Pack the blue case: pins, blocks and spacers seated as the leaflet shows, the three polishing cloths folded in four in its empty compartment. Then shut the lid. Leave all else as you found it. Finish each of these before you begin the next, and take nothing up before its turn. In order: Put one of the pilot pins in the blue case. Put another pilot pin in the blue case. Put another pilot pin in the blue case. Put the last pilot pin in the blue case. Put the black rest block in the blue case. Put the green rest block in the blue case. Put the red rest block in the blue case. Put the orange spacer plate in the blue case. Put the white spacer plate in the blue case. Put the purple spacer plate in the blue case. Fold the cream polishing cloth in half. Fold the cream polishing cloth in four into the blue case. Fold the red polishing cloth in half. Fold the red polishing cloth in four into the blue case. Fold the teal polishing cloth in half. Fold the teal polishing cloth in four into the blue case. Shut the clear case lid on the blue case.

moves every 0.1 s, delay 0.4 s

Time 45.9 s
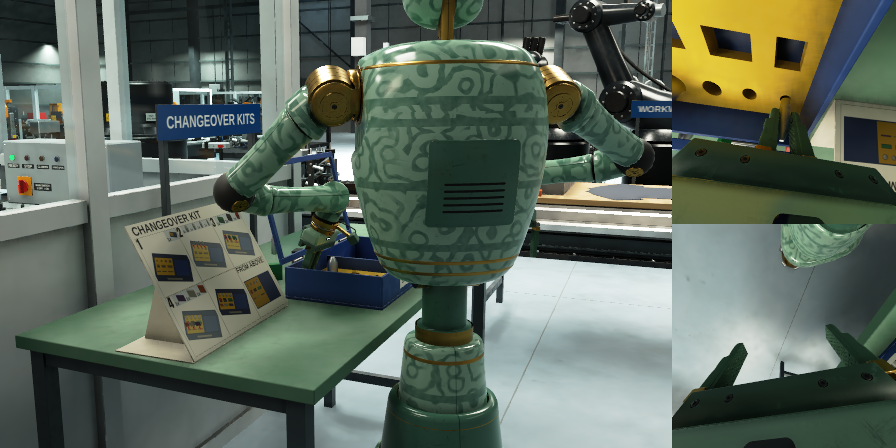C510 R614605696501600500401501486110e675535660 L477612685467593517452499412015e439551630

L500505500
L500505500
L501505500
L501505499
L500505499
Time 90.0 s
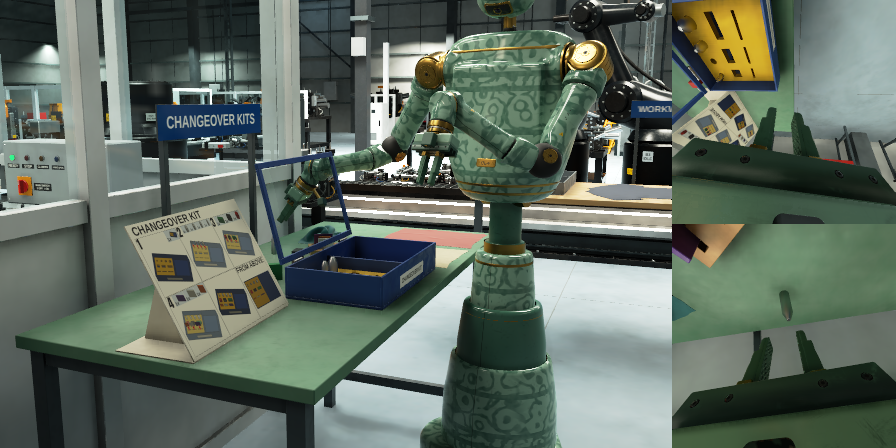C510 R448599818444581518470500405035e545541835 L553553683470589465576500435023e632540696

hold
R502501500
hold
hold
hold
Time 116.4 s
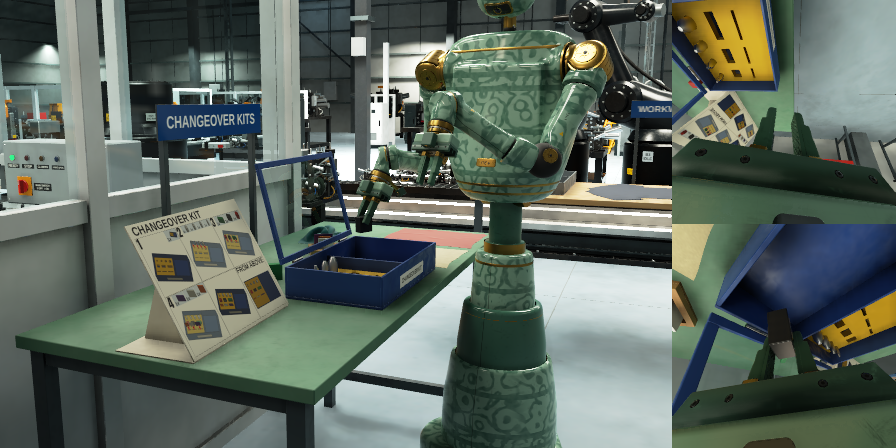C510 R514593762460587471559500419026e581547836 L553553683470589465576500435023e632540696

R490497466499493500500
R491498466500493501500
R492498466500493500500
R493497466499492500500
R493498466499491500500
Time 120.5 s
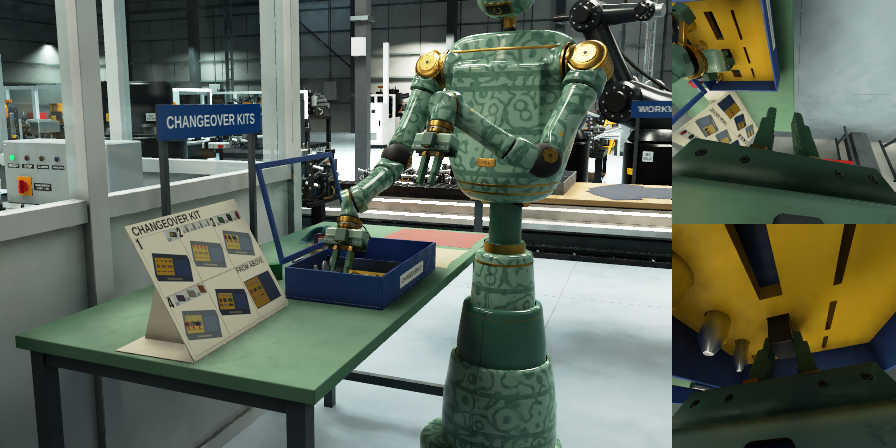C510 R497618693480588457591501459026e543544775 L553553683470589465576500435023e632540696

hold
hold
hold
hold
hold
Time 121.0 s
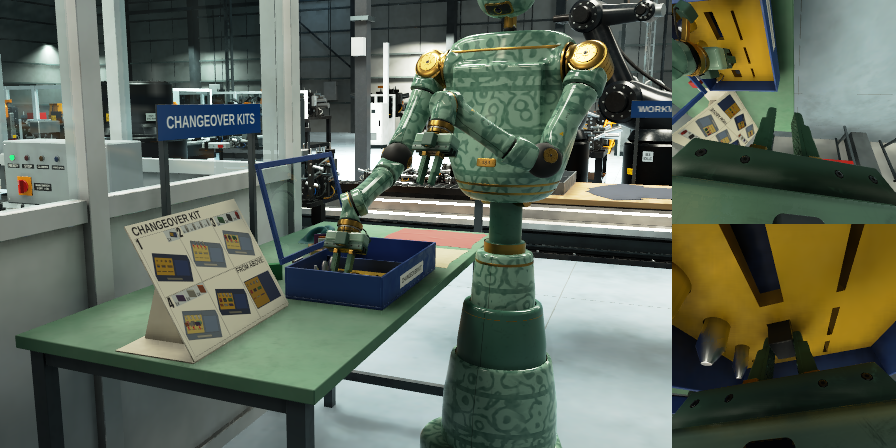C510 R497619693480588456591501459026e543544774 L553553683470589465576500435023e632540696

R500500500500500500510
hold
hold
hold
R501493500
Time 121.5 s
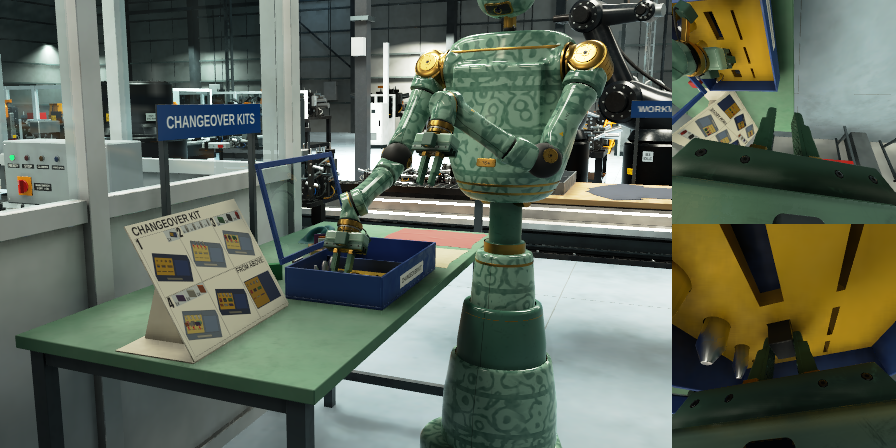C510 R497619693480588457591501459026e543544774 L553553683470589465576500435023e632540696

R501485501
R501477502
R501470501
R502464502
R504460503
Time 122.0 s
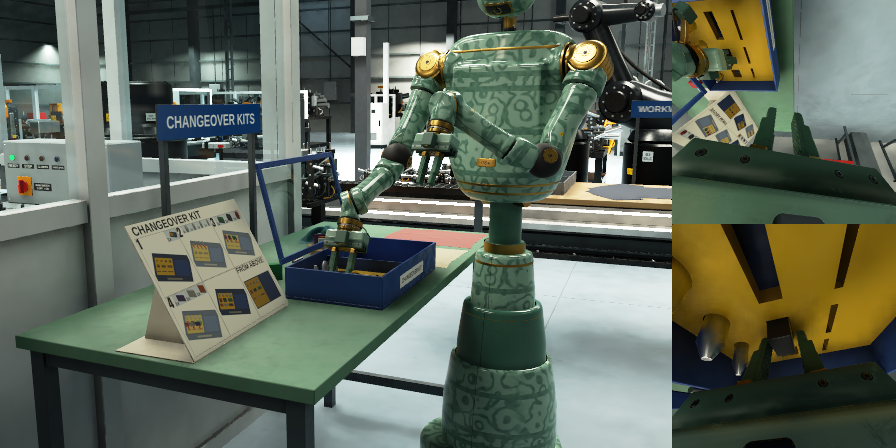C510 R497618693480588456591501459036e543544775 L553553683470589465576500435023e632540696

R509460504498500500500
R514461503496500501500
R519463503494500502500
R522463502493500502500
R523464502493500503500
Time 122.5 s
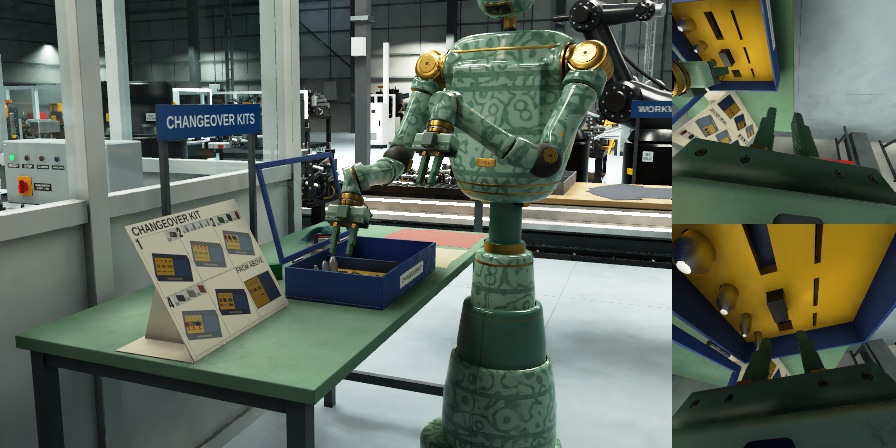C510 R498599694479587456591501459036e544547781 L553553683470589465576500435023e632540696

R523464502493500503500
R524465502492500503500
R525465502492500503500
R526465502492500503500
R525466502491500503500
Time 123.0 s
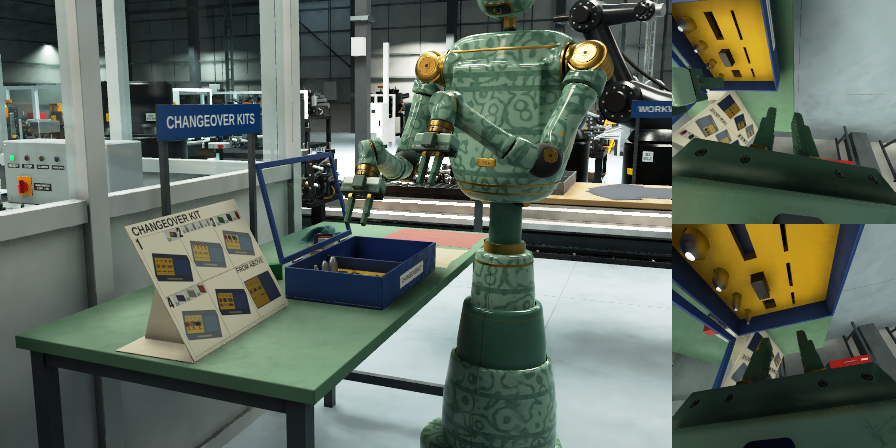C510 R509580696475581447591500459036e551551789 L553553683470589465576500435023e632540696

R523469502492500503500
R521472501493500503500
R516478501495500502500
R511485501496500501500
R506492500
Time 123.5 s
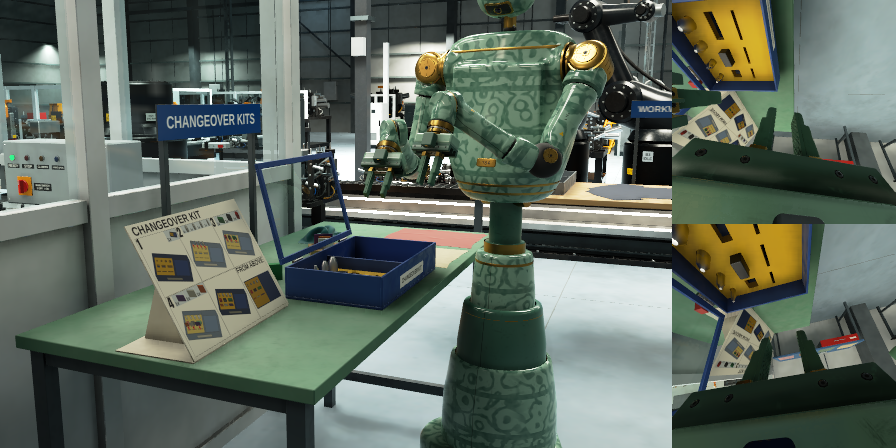C510 R520563697471571436591500459036e559554794 L553553683470589465576500435023e632540696

hold
hold
hold
R500501500 L500501500
R500506500e502506500 L500506500e500506500
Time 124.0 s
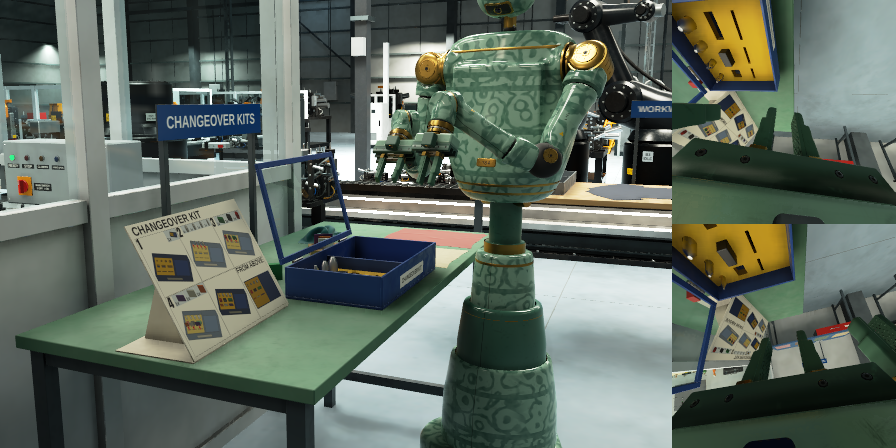C510 R528553698469565430591499459036e565555795 L553553683470589465576500435023e632540696

R501512500e504513499 L500512500e499514500
R500518500e505520498 L501518500e499520500
R500523500e504522500 L500522500e500522499
R500526500e504522502 L500526500e501523499
R501524500e504521501 L500524500e501522499
R500521501e503521499 L501521501e500522500
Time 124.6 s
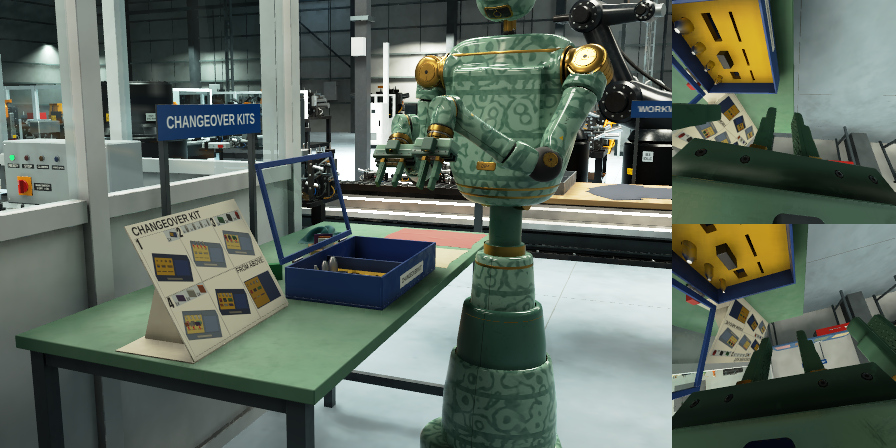C510 R528556698469565430591499459036e565558794 L553556683470589465576500435023e632543696

R500520500e502521499 L500520501e499522500
R500520500e502521499 L500521500e499522500
R500520500e502521499 L500521500e499522500
R500519500e502521498 L500519500e498522501
R501519500e502521498 L500519500e498522501
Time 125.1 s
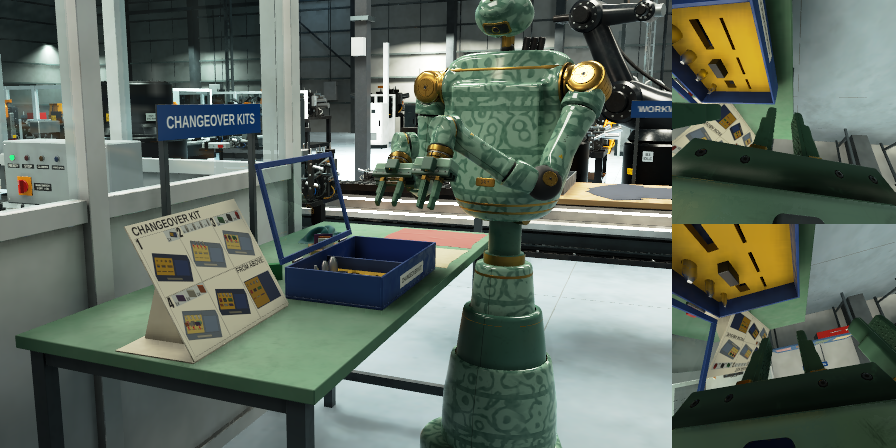C510 R528569698469565430591499459036e567569794 L553568683470589465576500435023e632555695

R500519500e502521498 L500519500e498522500
R500521500e503521499 L501520501e499523500
R500520500e503521499 L500520501e498523500
R500519501e503521498 L500520500e498523501
R500519501e503521498 L500520500e498523501
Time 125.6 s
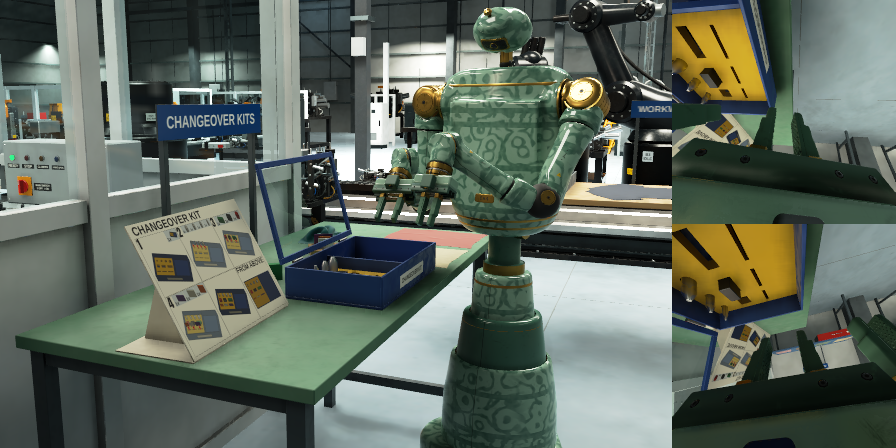C510 R528581698469565430591499459036e568580794 L553581683470589465576500435023e632567696

R501518500e504521497 L501517500e497523502
R501512500e504520494 L501512500e495522504
R500505500e504512494 Le496513503
hold
L500499501
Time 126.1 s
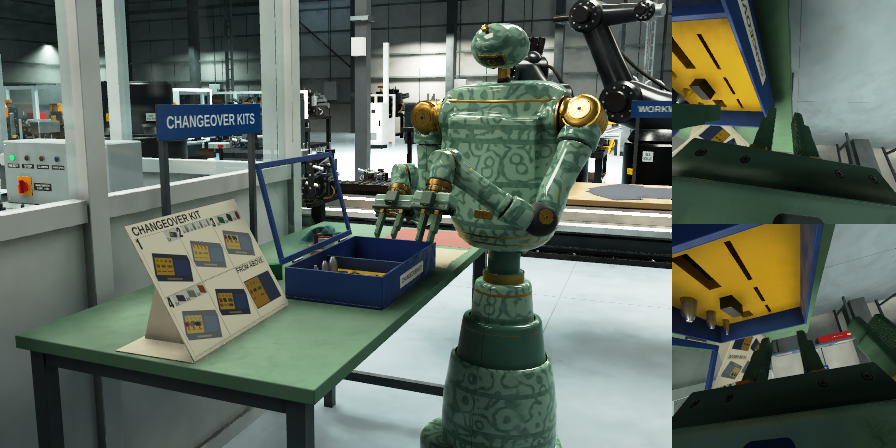C510 R528592698469565430591499459036e570592793 L553592683470589465576500435023e631579696

hold
hold
L504505498501501502500
L507509495501503506500
L510512493501504509500
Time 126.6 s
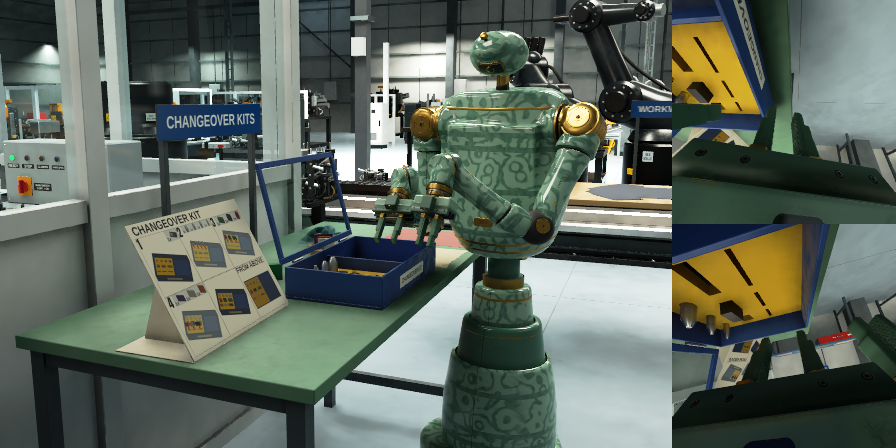C510 R528594698469565430591499459036e571597791 L553593683470589465576500435023e630585697

L512512491501506511500
L511509492500508514500
L510505493499509516500
L509502494499509516500
L508499495499509516500
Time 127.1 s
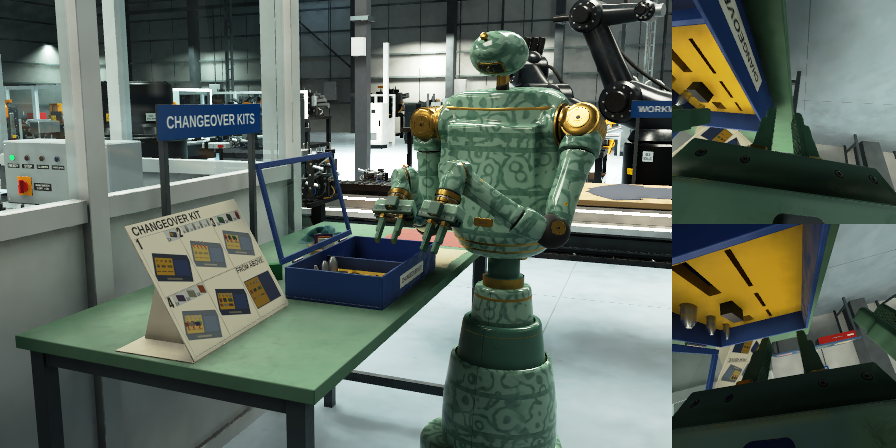C510 R528594698469565430591499459036e571597791 L555597681462586467574506433023e638586690

L507496497498510516500
L506494499498510516500
L507493500499510516500
L508491501499510516500
L509491502499510516500
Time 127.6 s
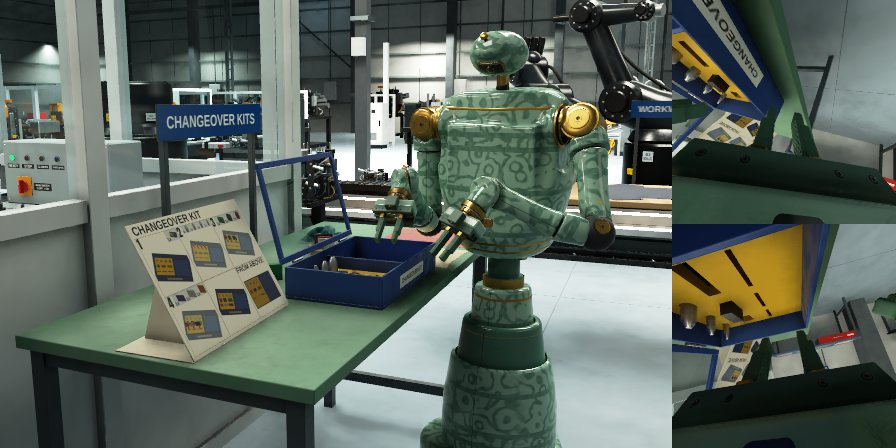C510 R528594698469565430591499459036e571597791 L561599677433570474557524421023e662585678

L511491502500510516500
L515491503501511515500
L519492503501511515500
L524493503502512515500
L530495503504512514500
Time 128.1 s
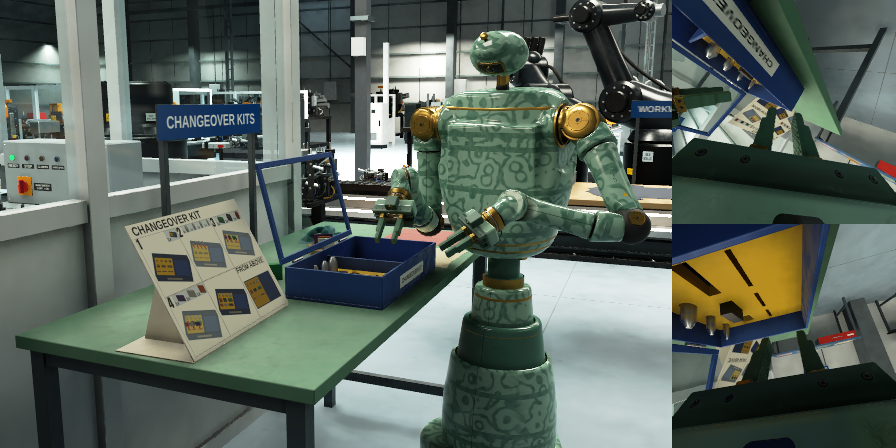C510 R528594698469565430591499459036e571597791 L565595677413547486532535412023e682580673

L539497501505512513500
L546499498506511512500
L549501495508510509500
L550503493508508506500
L551504490508506504500
